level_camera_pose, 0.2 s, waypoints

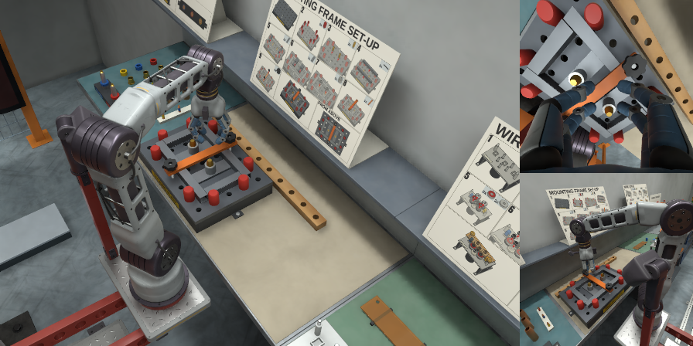R -140 1016 1097, 0 100 -1, 100 0 -10, 31, tips 18 -23 146, 18 24 146, -18 24 146, -18 -24 146. Base. Camera 1161, 0 73 68, 100 0 0
R465754524500600499600500490031t500500500i500500500m500500500r500500500 B500500500

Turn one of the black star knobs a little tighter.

R473755529500600499600500507032m500501500
